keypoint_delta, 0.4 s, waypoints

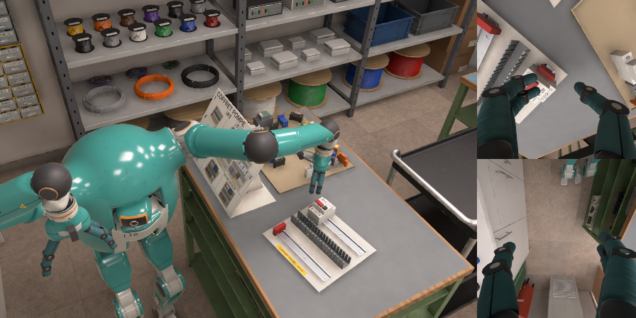R -341 831 587, 0 100 0, 83 0 56, 126, tips 0 -75 146, 12 74 147, -12 74 147. L 299 1095 1087, -2 100 -2, 27 2 96, 55, tips 0 37 145, 12 -38 147, -12 -34 146. Base. Camera 1215, 1 67 74, 100 -2 0

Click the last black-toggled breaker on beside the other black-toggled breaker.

R500499500 L441499611452500502553502500t500501500i500500500m500498500 B499500500
